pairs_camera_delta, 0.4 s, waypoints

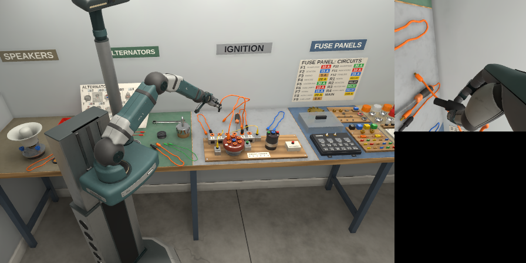R 135 -157 1641, 75 45 48, -14 -60 79, 5, tips 15 32 124, 16 59 125, 7 45 62. Base. Camera 1895, -2 -81 -58

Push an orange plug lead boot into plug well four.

position x=+38 y=+76 z=-18 rotation rx=-0.2 ry=+0.3 rz=+0.0 grip=-5 thumb thumb_x=+3 thumb_y=+14 thumb_z=-4 index index_x=+2 index_y=-13 index_z=-5 middle middle_x=+0 middle_y=+0 middle_z=+0 | base forward=+0 left=+0 turn_left=+0.0
